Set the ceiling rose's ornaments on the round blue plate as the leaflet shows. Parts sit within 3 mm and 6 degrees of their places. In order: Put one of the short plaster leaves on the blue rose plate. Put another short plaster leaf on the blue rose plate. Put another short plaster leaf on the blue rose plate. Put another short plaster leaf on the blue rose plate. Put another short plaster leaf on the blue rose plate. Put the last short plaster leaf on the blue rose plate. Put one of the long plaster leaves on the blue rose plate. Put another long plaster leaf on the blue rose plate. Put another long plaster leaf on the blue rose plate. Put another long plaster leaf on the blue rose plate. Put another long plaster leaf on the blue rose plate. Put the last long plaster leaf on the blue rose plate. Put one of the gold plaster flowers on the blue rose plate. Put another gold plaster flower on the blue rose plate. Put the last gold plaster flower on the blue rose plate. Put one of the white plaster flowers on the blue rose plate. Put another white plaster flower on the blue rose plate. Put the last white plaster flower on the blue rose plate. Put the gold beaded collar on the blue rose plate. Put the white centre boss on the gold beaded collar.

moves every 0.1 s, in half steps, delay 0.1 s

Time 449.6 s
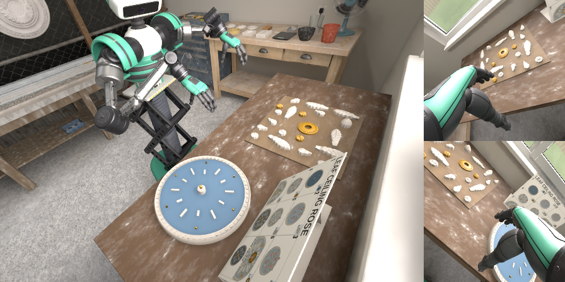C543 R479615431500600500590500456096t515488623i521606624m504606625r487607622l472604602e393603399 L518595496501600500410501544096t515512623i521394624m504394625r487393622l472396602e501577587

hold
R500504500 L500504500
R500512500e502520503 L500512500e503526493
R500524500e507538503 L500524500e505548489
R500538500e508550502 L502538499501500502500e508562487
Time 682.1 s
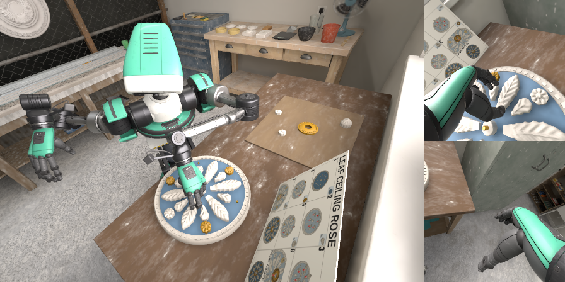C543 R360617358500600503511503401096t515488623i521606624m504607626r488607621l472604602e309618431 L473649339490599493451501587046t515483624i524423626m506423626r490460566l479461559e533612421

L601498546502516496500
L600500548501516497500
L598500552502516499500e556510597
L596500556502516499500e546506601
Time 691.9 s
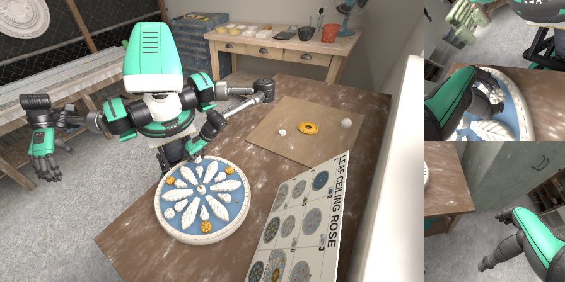C543 R360617358499600503511503401096t515488623i521606624m504607626r488607621l472604602e309617431 L469655391501600499599500513029t516476624i524433626m506432625r490457556l478458551e551615451

L502522499500490500500
L502524499
L502518499
L500514500
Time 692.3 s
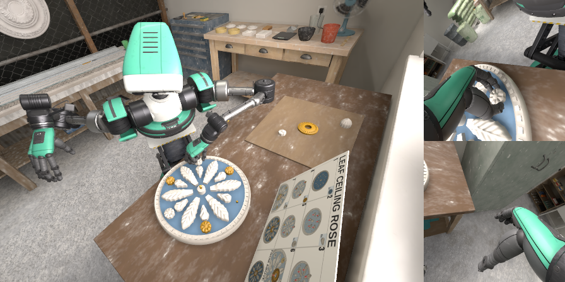C543 R360617358499600503511503401096t515488623i521606624m504607626r488607621l472604602e309617431 L470659391500600499598500517029t516476624i524433626m505432625r490457556l478458551e551616452

L499512503
hold
hold
L500500500t501478494
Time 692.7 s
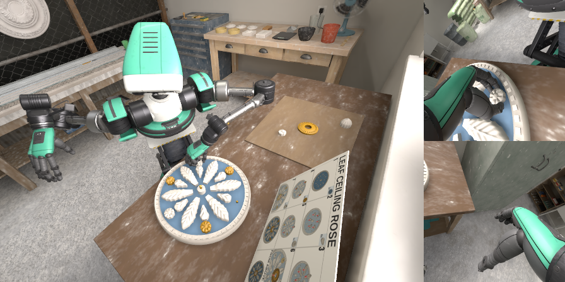C543 R360617358499600503511503401096t515488623i521606624m504607626r488607621l472604602e309617431 L470662391500600499598500517029t515476624i524433626m505432625r490457556l478458551e551617453

Lt501479494i499511497m501509497
Lt501484496i499508498m500507498
Lt501495499i500503499m500503499
Lt500501500i500499500m499500500
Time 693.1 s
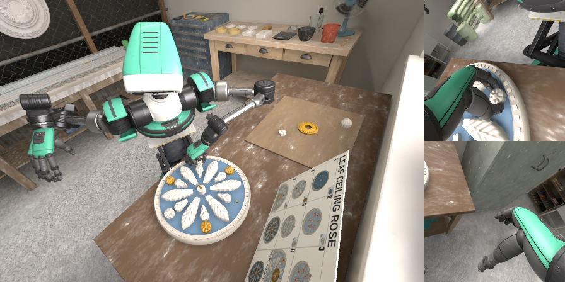C543 R360617358499600503511503401096t515488623i521606624m504607626r488607621l472604602e309617431 L470662391501600499599500517029t515476624i524433626m506432626r490457556l478458551e551617453

Lt501501500i500499500m500499500
Lt500501500i499498500m500498500
Lt500502500i499498500m500498500
Lt500505500i500493500m500495500r500501501l500501501
Lt500506500i500493500m500494500r500503503
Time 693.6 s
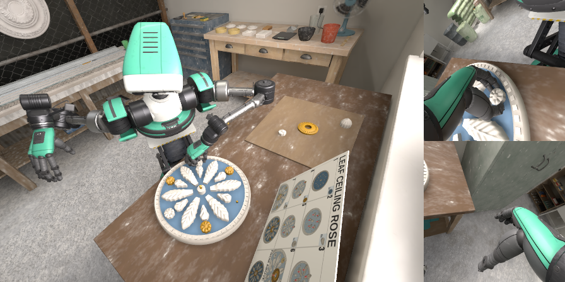C543 R360617358499600503511503401096t515488623i521606624m504607626r488607621l472604602e309617431 L470662391501600499599500517035t515479624i524429626m505429626r490457556l478458551e551617453

Lt500503500r500502506l501502505
Lm501498499l501501503
L500496500t500499500r500500503l501501506
L500482500r500500502e500486500
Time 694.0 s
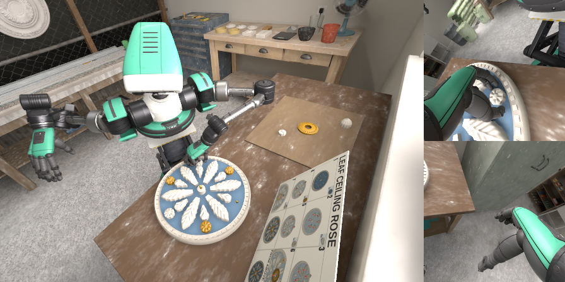C543 R360617358499600503511503401096t515488623i521606624m504607626r488607621l472604602e309617431 L470662391500600499599500517045t515483624i524423626m506424625r490460562l479460556e551617453

L504466502t500501500m500499500r500500502l500501504
L520452508500494500500t500501500r500500502
L540444516500488500500r500500502
L568456529500482500500r500500502
